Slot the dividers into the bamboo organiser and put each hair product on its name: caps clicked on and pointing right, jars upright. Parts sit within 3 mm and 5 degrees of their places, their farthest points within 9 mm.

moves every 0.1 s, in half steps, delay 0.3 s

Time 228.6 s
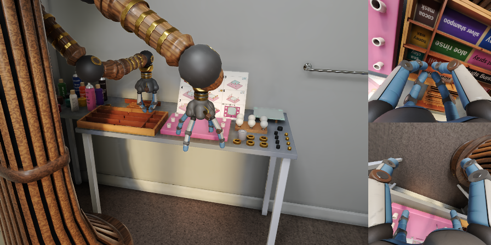C524 R519637528500600500416500554196t500390679i609500679m500609679r391500679e510537429 L451641627500600499441499419021t500520679i520500679m501480679r480500679e407564533

L492494568502464500500e526476561
L492494568502466500500
L492494566500466500500
L492492568500464500500
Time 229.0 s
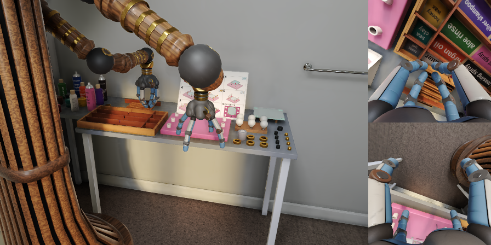C524 R519637528500600500416500554196t500390679i609500679m500609679r391500679e510537429 L450640640500600499462499407021t500520679i520500679m501480679r480500679e414558545

L492492568502464500500
L492494566502466500500
L492494566502466500500
L492492568502464498500e507470570
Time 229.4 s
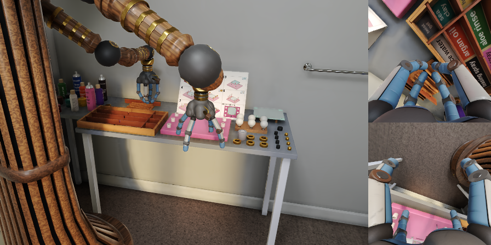C524 R519637528500600500416500554196t500390679i609500679m500609679r391500679e510537429 L448639658499600499492499400021t500520679i520500679m501480679r480500679e419553560

L492496566500464498500
L494496564500466500500
L493500558502466500500
L493504548502468500500
